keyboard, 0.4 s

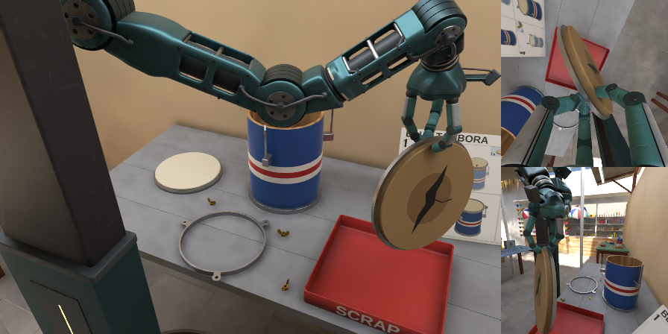R 321 398 676, 2 100 -5, -59 -3 -80, 9, tips 0 -5 150, 24 14 152, -5 3 151. Base. Camera 831, -2 55 83, 100 4 0

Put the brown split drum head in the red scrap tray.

> f35 z28
